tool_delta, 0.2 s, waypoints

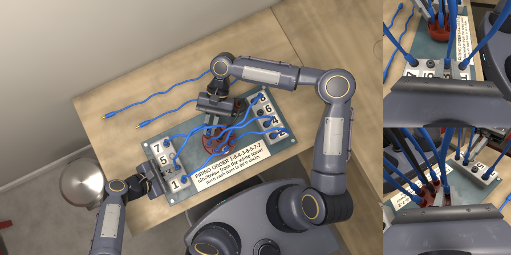R 56 1036 155, -17 59 -79, -98 -1 20, 14. L -54 1056 33, 72 61 35, 44 0 -90, 14. Base. Camera 1138, 0 99 16, 100 0 0

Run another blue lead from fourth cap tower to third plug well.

R489499509500498501486 L492500507500498500487 B500500500
